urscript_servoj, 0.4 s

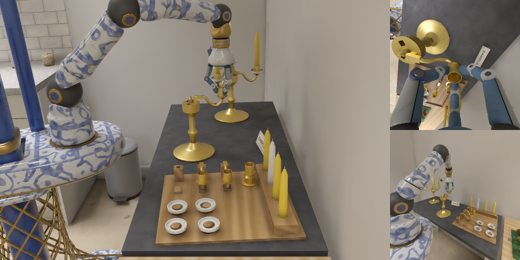R joints 37 40 49 77 -31 77 39, 580 -75 239, -1 -2 -100, 89 -45 0, 21, tips 0 -20 145, 16 8 144, -16 8 145. Torso joints 535. Base. Camera 74 -1270 653, 29 87 -40, 94 -34 -6
servoj([0.6462, 0.7011, 0.8550, 1.3449, -0.5436, 1.3416, 0.6885])
rq_move(216)
set_thumb([0.000, -0.020, 0.145])
set_index([0.016, 0.008, 0.144])
set_middle([-0.016, 0.008, 0.145])
set_torso([0.535])
set_base([0.000, 0.000, 0.0000])

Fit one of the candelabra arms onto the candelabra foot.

servoj([0.6468, 0.7069, 0.8479, 1.3665, -0.5480, 1.3158, 0.6942])
rq_move(243)
set_thumb([0.001, 0.003, 0.132])
set_index([-0.010, -0.008, 0.126])
set_middle([0.012, -0.010, 0.123])
set_base([0.000, 0.000, 0.0001])
